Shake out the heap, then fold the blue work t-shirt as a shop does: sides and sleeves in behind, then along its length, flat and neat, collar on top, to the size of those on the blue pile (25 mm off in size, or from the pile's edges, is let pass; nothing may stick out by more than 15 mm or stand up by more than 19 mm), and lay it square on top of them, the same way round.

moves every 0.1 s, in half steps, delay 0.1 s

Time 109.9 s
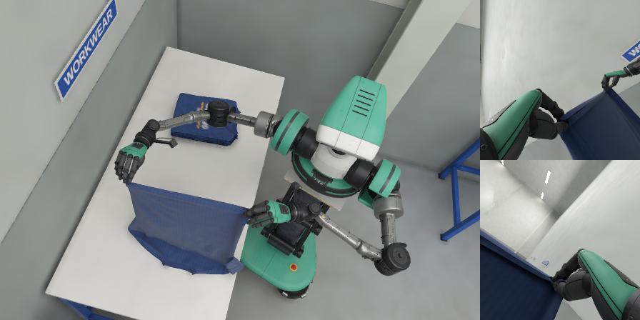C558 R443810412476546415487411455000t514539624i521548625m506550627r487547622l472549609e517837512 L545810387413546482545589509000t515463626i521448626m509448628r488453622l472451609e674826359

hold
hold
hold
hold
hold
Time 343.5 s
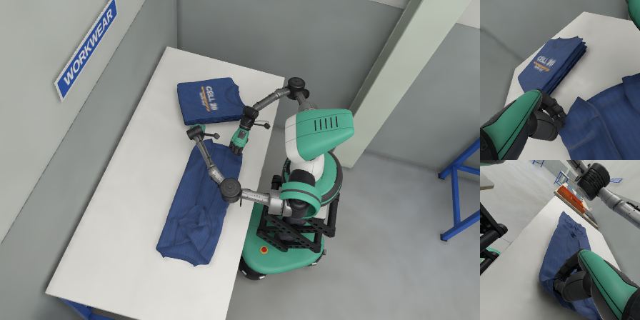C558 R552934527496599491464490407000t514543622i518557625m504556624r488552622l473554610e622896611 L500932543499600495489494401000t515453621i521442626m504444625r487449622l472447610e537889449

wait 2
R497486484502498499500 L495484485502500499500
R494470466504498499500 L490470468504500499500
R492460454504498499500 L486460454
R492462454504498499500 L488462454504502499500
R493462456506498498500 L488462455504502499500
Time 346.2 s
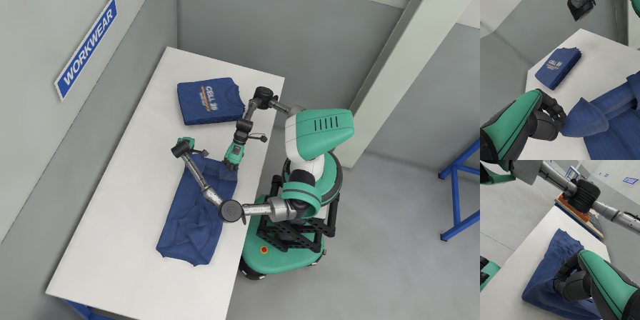C558 R544905488500600500469500405000t514543622i518557625m504556624r488552622l473554610e576890584 L489903503500600500485500401000t515453621i521442626m504444625r487449622l472447610e536880420

L500500500
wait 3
B500501500
B500509500
B501521500
R500500494 B501535500
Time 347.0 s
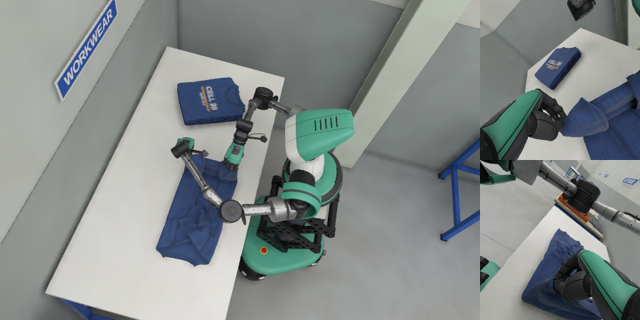C558 R544905487500600500469500405000t514543622i518557625m504556624r488552622l473554610e575890583 L489903502500600500485500401000t515453621i521442626m504444625r487449622l472447610e536880419

B501547501
B501556501
B502560501
B501561501
B501559501
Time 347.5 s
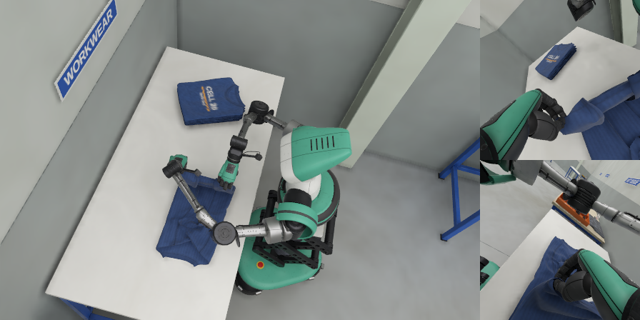C558 R537905461500600500469500405000t514543622i518557625m504556624r488552622l473554610e569890560 L482903476500600500486500401000t515453621i521442626m504444625r487449622l472447610e530880396

B501554501
B502545501
B501533501
B500519501
hold
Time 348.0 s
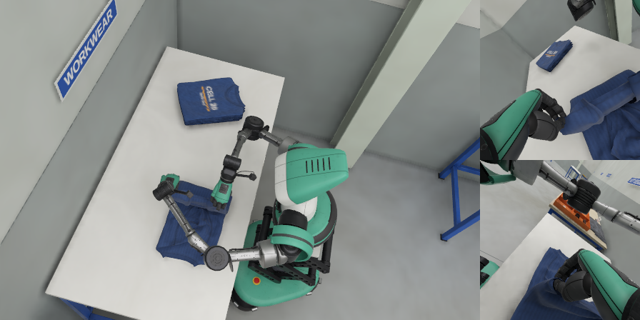C558 R531905438500600501469501405000t514543622i518557625m504556624r488552622l473554610e563890536 L476903453500600501486501401000t515453621i521442626m504444625r487449622l472447610e524880372

hold
hold
hold
hold
hold
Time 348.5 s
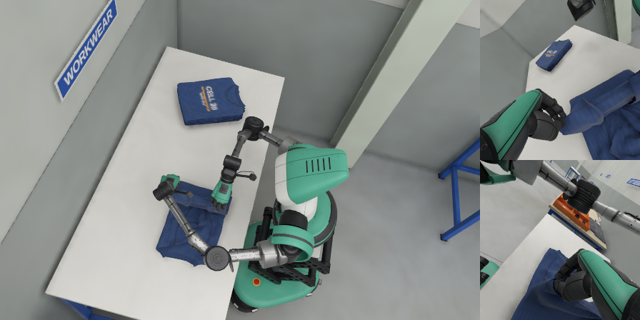C558 R531905438500600500469500405000t514543622i518557625m504556624r488552622l473554610e562890535 L476903453500600500486500401000t515453621i521442626m504444625r487449622l472447610e524880371

hold
hold
hold
hold
R494500481 L496500480
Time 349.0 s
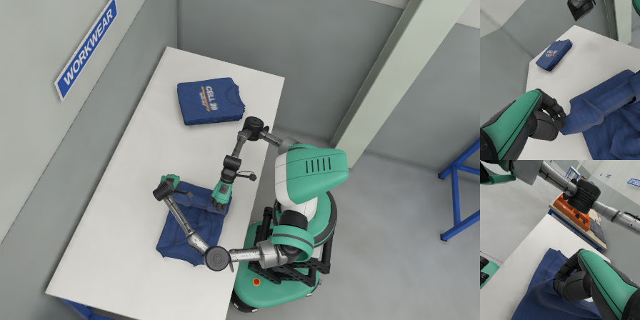C558 R531905438500600500469500405000t514543622i518557625m504556624r488552622l473554610e562890535 L476903453500600500486500401000t515453621i521442626m504444625r487449622l472447610e524880370

R491498463 L492498461500502500500
R487498452500498500500 L488498447500504500500
R487498452 L488500447
R486500454 L487500452500502500500
R486498456500498500500 L487498452500502500500
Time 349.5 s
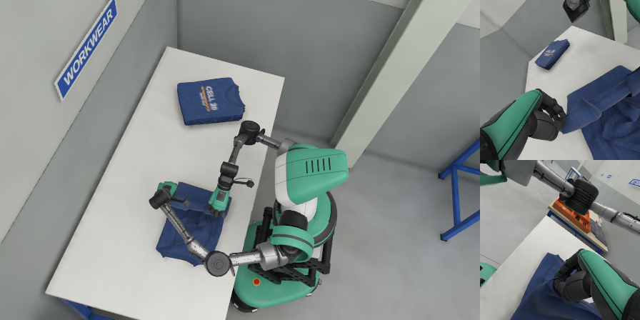C558 R529905429500600500470500405000t514543622i518557625m504556624r488552622l473554610e558889528 L474903443500600500484500401000t515453621i521442626m504444625r487449622l472447610e525881366

R488502455 L489500451498504501500
R489506457501498502500 L489508451
R489514459 L491514457500502500500
R488520462503498501500 L489520459504502499500e509508476
R489526464504498499500 L490526461e509508476
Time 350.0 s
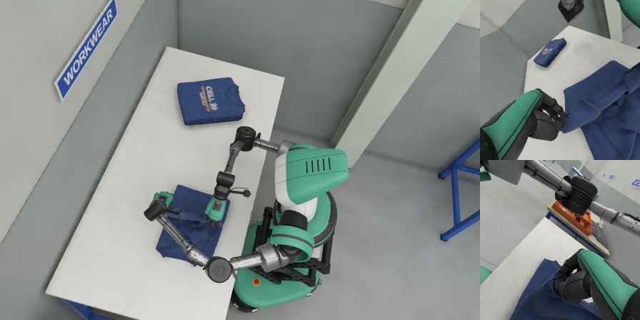C558 R525907418500600501472501404000t515543622i518557625m504556624r488552622l473554610e553888518 L471905432500600500482500402000t515453621i521442626m504444625r487449622l472447610e526882361

R491530463504498499500 L490530461504502499500
R491532465504498499500 L493534464504502499500
R492534467504498499500 L494534466506502498500
R491532471506498498500 L494532468506502500500
R494532473 L494534468504502501500
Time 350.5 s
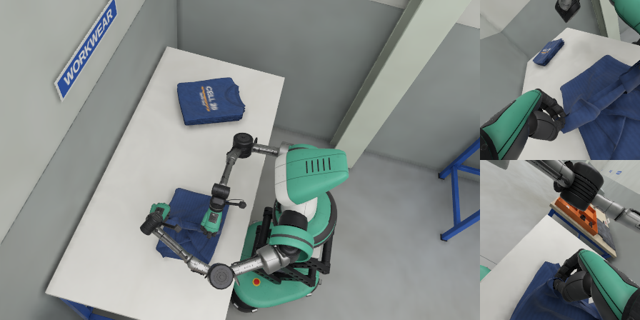C558 R523915410502600505474505404000t515543622i518557625m504556624r488552622l473554610e550889509 L468913423501600505480505402000t515453621i521442626m504444625r487449622l472447610e529886355

R494532475504498501500 L494532473504504499500
R495534476504496501500 L494534475504504499500
R495534476504496501500e496500474 L495534476506504498500
R495532478504498499500 L497534476
R496520487 L497520484
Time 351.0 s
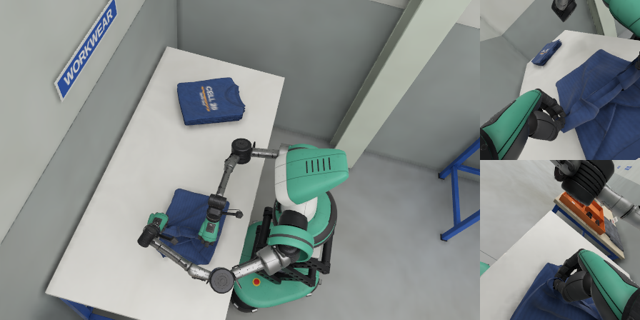C558 R521923404502600509476510403000t515543622i518557625m504556624r488552622l473554610e549891502 L466922416502600509477510403000t515453621i521442626m504444625r487449622l472447610e530890353

R498508494502500499500
L500498500
hold
hold
hold
R500510494502500499500 L498510494506500498500
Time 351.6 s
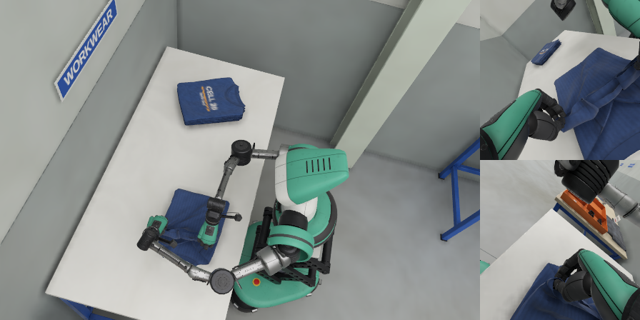C558 R521925403503599511476511403000t515543622i518557625m504556624r488552622l473554610e549891500 L466924415502600509477510403000t515453621i521442626m504444625r487449622l472447610e531891352

R498522486504500499500e497492484 L497522490508500500500
R496530480506500498500e495480478 L496530487510500499500
R494528481506500500500e495470478 L496530487510500499500
R495528483506500500500e497474478 L497528484510500497500
R495528485506500498500e499486475 L498528486510500497500
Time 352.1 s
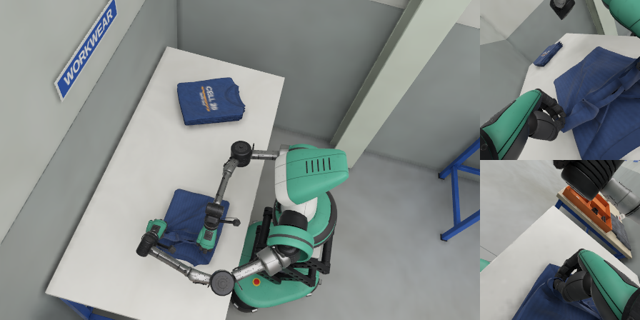C558 R520930399504599514477515404000t515543622i518557625m504556624r488552622l473554610e548888496 L465929413503599516477516404000t515453621i521442626m504444625r487449622l472447610e532894351

R498528486508500498500 L496528489511500496500
R496528489508500500500 L496530489512500498500
R496528489508500500500 L497528490514500498500
R496528489508500498500 L497528490511500496500
R498526488508500498500 L498526492513500496500
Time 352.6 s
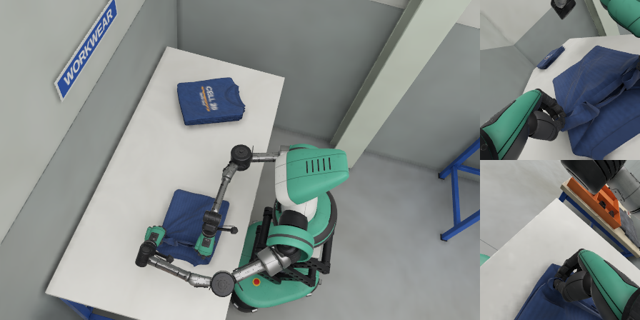C558 R519937396505598521477521405000t515543622i518557625m504556624r488552622l473554610e548886489 L464936410505597526478526406000t515452621i521442626m504444625r487449622l472447610e533898352

R499524490508500498500 L498526492512500498500
R500516494 L498518494508500500500
R499506498
hold
hold
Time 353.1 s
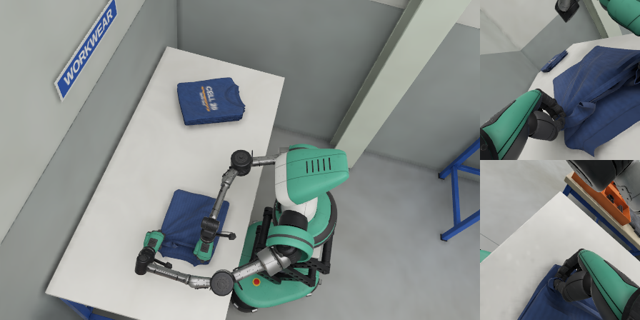C558 R519942395507597525477526406000t515543622i518557625m504556624r488552622l473554610e548888484 L464941409507594534478534409000t515452621i521442626m504444625r487449622l472447610e532901353

hold
hold
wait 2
R499500496
R498502492498500501500 L500500500
R499502490496500501500 L499502498
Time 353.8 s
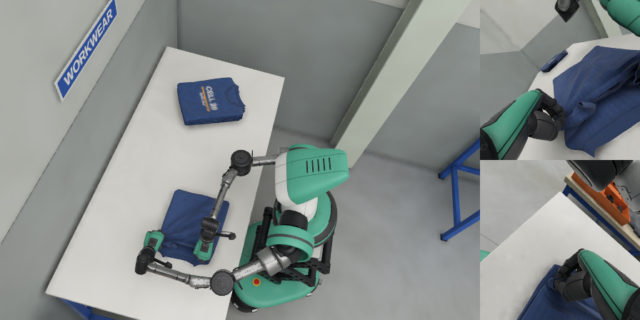C558 R518942394506597525477526406000t515543622i518557625m504556624r488552622l473554610e548888484 L464941409507594533478534409000t515452621i521442626m504444625r487449622l472447610e532901353

R499502490496500501500
R499502490496500501500 L500502500
R497502490496500501500t504524488i502483493 L500502500i499518493
R497500490496500501500t503515493i502489495m500499499r499504500l499504500 L498504494t502491495i499511495m501503498r500496500l500496500
R499500490496502501500t501497500i502502499m500506501r499511500l500508500 L497502490t500509502i500498499m501494500r500489500l498489500
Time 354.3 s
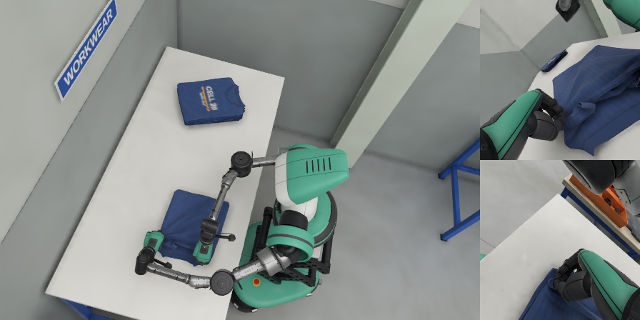C558 R518943392505597522477523405000t516543622i520557625m504556624r488552622l473554610e549889483 L464941409507594533478534409000t516453621i521442626m504444625r487449622l472447610e532901354

R499502490494504502500t499484502i500511500m500511501r500515500l498514500 L497502490t499521504i500490500m500488501r500486500l500485500
R499502490494504502500t499481502i500512500m500511501r500511500l500511500 L497502490t500524504i500488500m500487500l500489500
R498502492496504501500t499484502m500507501r500507500l500509500 L499502490499500498500m500492500r500491500l501492500
R498500492496504501500t500494500i500503500 L499500490t500507500i500496500m500497500l501495500
Rt500499500 L500500494t500501500
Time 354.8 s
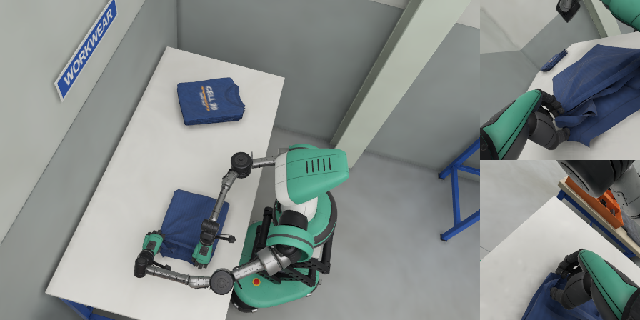C558 R517943389505598518474519405028t515525624i521569625m504569625r487568622l472569610e549890483 L463942406508594533478534409031t515476624i521430625m504431625r487433622l472431610e532901354

R499500498498500501500 L499500496
R501498496496500501500 L498498492
R499496490494502502500 L498498486
R498496488492502502500 L497498482i500501500
R496496489492502502500 L497498482
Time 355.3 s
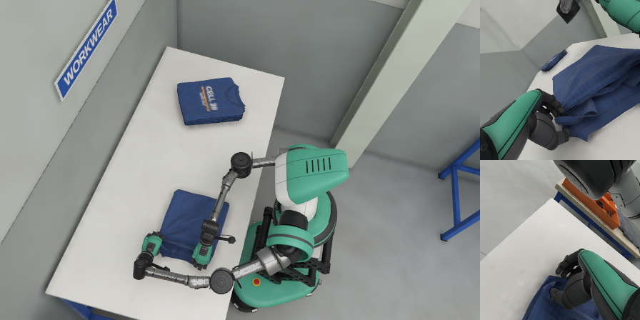C558 R517943387504599514473515405028t515525624i521568625m504569625r487569622l472571610e549890483 L462942404508594533478534409031t515476624i521430625m504430625r487431622l473429610e532901355

R496496489492502502500 L497496482
R498496488492504502500 L497496482
R498496488492504502500 L497496482
R499494490492502502500 L497494484
R500484494494502502500e498490507 L498484486494498502500
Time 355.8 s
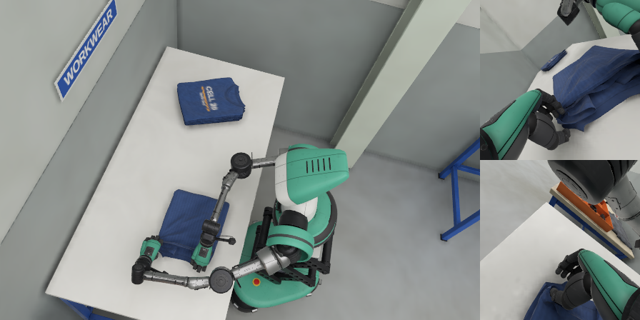C558 R516942384503600508470508405028t515525624i521568625m504569625r487569622l472571610e549892483 L461941399508594533478534409030t515476624i521431625m504430625r487431622l473429610e531899356

R501472497494504502500 L501474489490498503500
R503462501495504504500 L501466491487498504500e508478470
R504460501492504502500 L502464493486498502500
R504462501492502502500 L501464491486496502500
R503462503494504502500 L501464491488496502500
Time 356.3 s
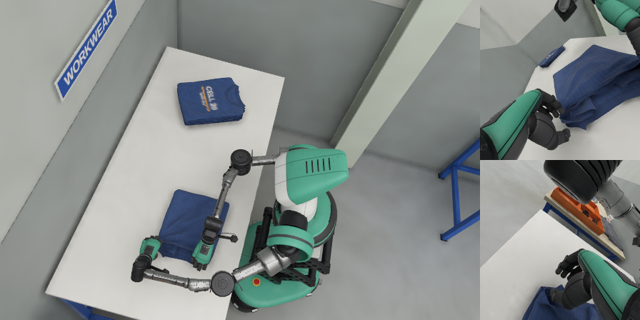C558 R516935383501600502467502406028t515525624i521568625m504569625r487569622l472571610e548889486 L461935397505597524479525405030t515476624i521431625m504430625r487431622l473429610e532896351

R509460508494504502500e496468522 L501462491489496504500
R517458514494506502500e496454528 L502458493489496504500
R520458517494506502500e498458534 L502458493488494502500
R522458518496506501500 L503456495488494502500
R520458519496506501500 L502458493488494502500
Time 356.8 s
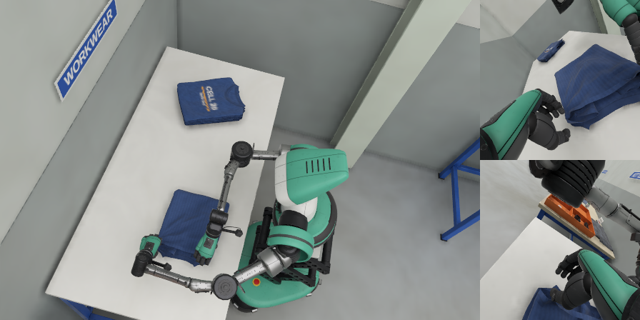C558 R519925386499600497463497407028t515525624i521568625m504569625r487569622l472571610e548881492 L461925394502599514483515403030t515476624i521431625m504430625r487431622l473429610e533891347

R518460517496506501500e503470529 L502458493490496501500
R511474509e503474516 L501474496
R505488503500502500500 L502488499498500501500
R502500499
hold
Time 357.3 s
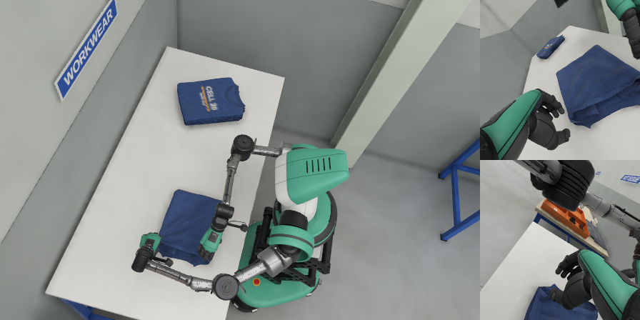C558 R522918388498600495460495409028t515525624i521568625m504569625r487569622l472571610e548876497 L462918393501600509485509401030t515476624i521431625m504430625r487431622l473429610e534887346

hold
L500498500
hold
R502498499
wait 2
R496496535500506500500t500494500i500506500m500506500r500506500l500506500
R490492568502512499500t500488500i500512500m500511500r500511500l501511499
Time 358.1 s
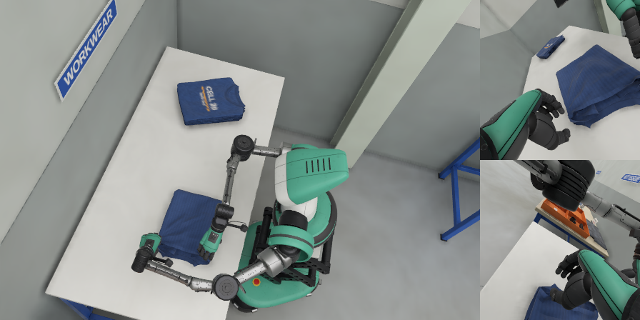C558 R522919388498600495460495409028t515525624i521568625m504569625r487569622l472571610e548876496 L462919393501600509485509401030t515476624i521431625m504430625r487431622l473429610e534887346

R482490591502516499500t500485500i500515500m500514500r501512500l501512500
R484490589501516497500r500510500
R484490589501516497500r500506500l500504500e521490573
R485490586501516497500l500503500
R485488586502516499500
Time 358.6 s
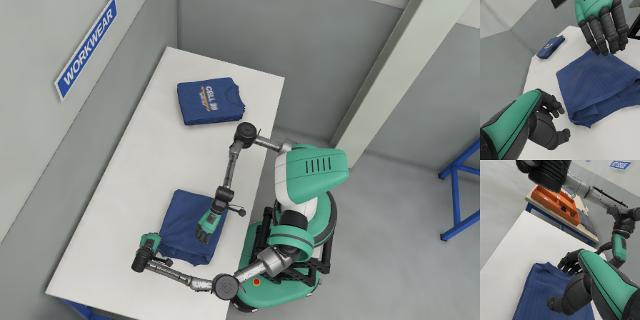C558 R519916410498600496448496415059t515510624i521584625m504584625r487584622l473584610e551875513 L462919393501600509485509402030t515476624i521431625m504430625r487431622l473429610e534887346

R485490588504516499500
R484490589504516499500
R484490589503514497500
R485490586501514497500e537494558
R485490588503516497500
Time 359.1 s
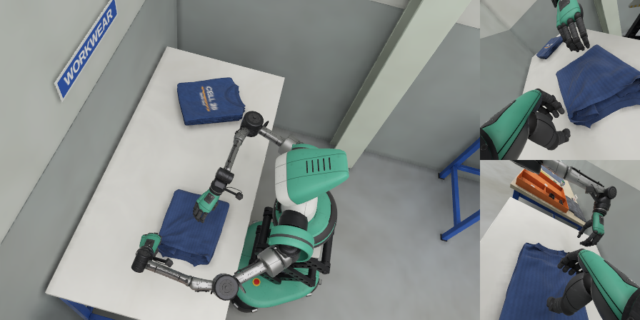C558 R515914432499600498437498422060t515509624i521584625m504584625r487585622l473587610e559874530 L462919393501600509485509402030t515476624i521431625m504430625r487431622l473429610e534887346

R484492589504516499500
R482494589504516499500t500498500i500502500m500502500r500502500l500502500
R480496592502516499500t500493500i500507500m500508500r500508500l500504499
R479498594500516500500t500487500i500512500m500513500r500513500l500510496e548502548
R475502596500516500500t501487501i500513501m500517500r500516500l500509496
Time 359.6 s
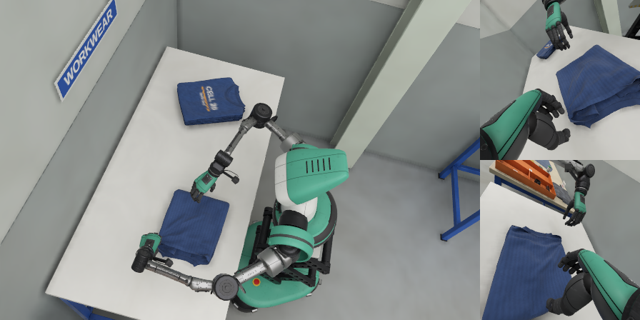C558 R510913455500600500427500432069t515505624i521589625m504589626r487590622l473589609e569874543 L462919393501600509485509402030t515476624i521431625m504430625r487431622l473429610e534887346

R473502596500518500500t500485499i500514499m500515500r500515500l499513494
R474502598500518500500
R474502598502518499500l499508496
R474504598502516499500i500503499l499505497
R474504598500516500500e541502525
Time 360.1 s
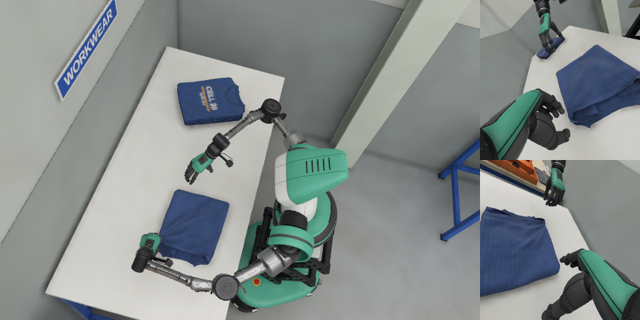C558 R504913479500600500417500444096t515488623i521603625m504606626r487607622l472601604e581876553 L462919393501600509485509402030t515476624i521431625m504430625r487431622l473429610e534887346

R476504598500518500500
R476502598500518500500
R473502596500518500500
R473502596500516500500
R473504596502516499500
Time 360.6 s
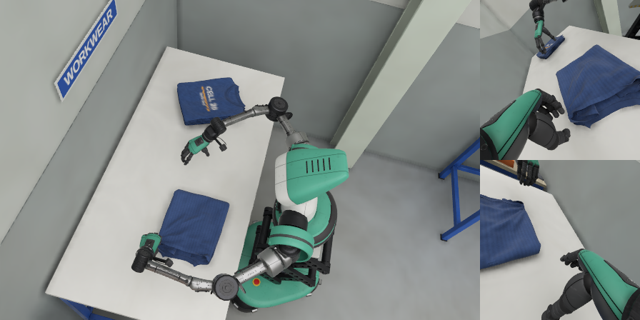C558 R497914503500600499410500457096t515488623i521606624m504606626r487607622l472601604e590878558 L462919393501600509485509401030t515476624i521431625m504430625r487431622l473429610e534887346

R474504598502518499500
R474502598500518500500e512496505
R476502598500518500500
R476502598501518502500
R476504598501518502500
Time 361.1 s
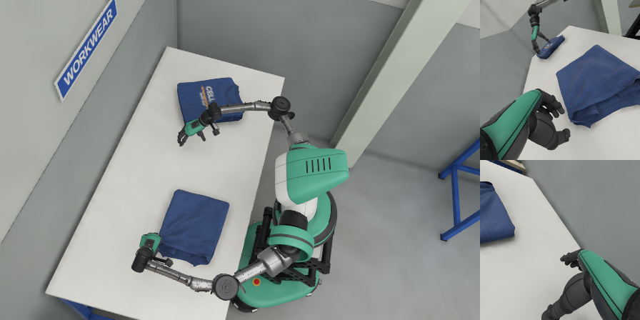C558 R491915528500600500404500471096t515488623i521606624m504606626r487607622l472601604e593878559 L462918393501600509485509402030t515476624i521431625m504430625r487431622l473429610e534887346

R474502598501516502500
R476504591502516499500
R484502557
R493500523
hold
